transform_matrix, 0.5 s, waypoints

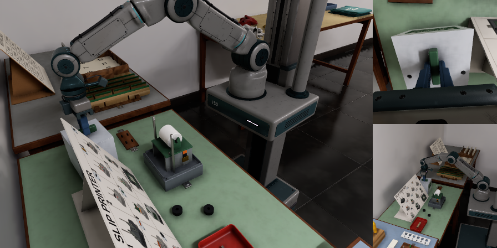R 692 -125 147, 1 0 -100, 0 100 0, 15. Base. Camera 853 615 610, -51 -66 -55, -78 62 -2
matrix: -1.000 -0.001 0.007 0.692 -0.001 1.000 -0.001 -0.125 -0.007 -0.001 -1.000 0.147; gripper: 0.015
base: 0.000 0.000 0.000

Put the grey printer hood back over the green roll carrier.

matrix: -1.000 -0.001 0.008 0.691 -0.001 1.000 -0.001 -0.125 -0.008 -0.001 -1.000 0.182; gripper: 0.000
base: 0.000 0.000 -0.001
